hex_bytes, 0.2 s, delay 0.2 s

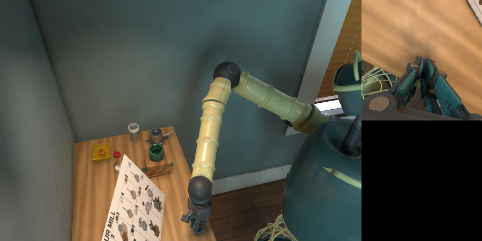R 62 1049 621, -1 100 0, -48 0 88, 8. Base. Camera 1099, 0 64 77, 100 0 0

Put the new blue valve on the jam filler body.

6D49987728057FA8BDFFF800800800
